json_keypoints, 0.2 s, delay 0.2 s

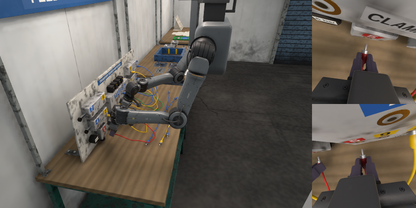R 540 133 107, 38 16 -91, 0 -98 -17, 14. L 539 302 79, 38 -16 -91, 0 -98 18, 14. Base. Camera 32 1247 871, 20 -85 -49, -97 -22 -2
{"right": {"points": [494.4, 113.1, 216.9, 539.5, 149.6, 110.5, 539.6, 115.7, 104.4]}, "left": {"points": [494.1, 321.1, 188.1, 539.2, 285.0, 81.6, 539.1, 318.3, 75.7]}, "base": [0.0, 0.0, 0.000]}

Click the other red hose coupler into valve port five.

{"right": {"points": [494.4, 113.1, 217.0, 539.6, 142.5, 109.3, 539.6, 122.8, 105.8]}, "left": {"points": [494.1, 321.1, 188.2, 539.2, 291.7, 80.5, 539.2, 311.6, 76.9]}, "base": [0.1, -0.1, 0.000]}
